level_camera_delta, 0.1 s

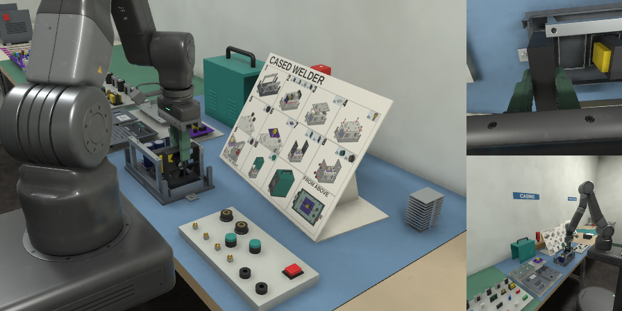R -116 435 907, 0 100 0, -57 0 82, 24. Base. Camera 1339, 0 44 90, 100 0 0

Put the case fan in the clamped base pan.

R500501500500500500476 B500500500
